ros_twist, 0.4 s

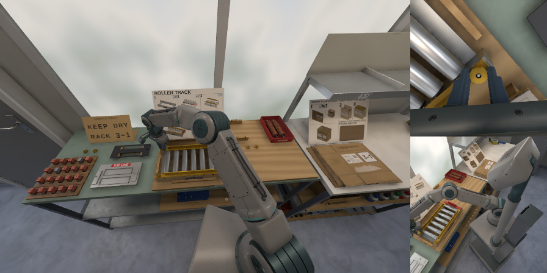R 389 567 90, 0 0 -100, 25 97 0, 23. Base. Head 18 48. Camera -2 175 735, 64 21 -74, 31 -95 0

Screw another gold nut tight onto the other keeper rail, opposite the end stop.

twist: {linear: {x: 0.000, y: 0.000, z: 0.000}, angular: {x: 0.00, y: 0.00, z: 0.01}}
gripper: {position: 0.038}
cmd_vel: {linear: {x: 0.000, y: 0.000}, angular: {z: 0.000}}
head: {pan: 0.00, tilt: 0.00}
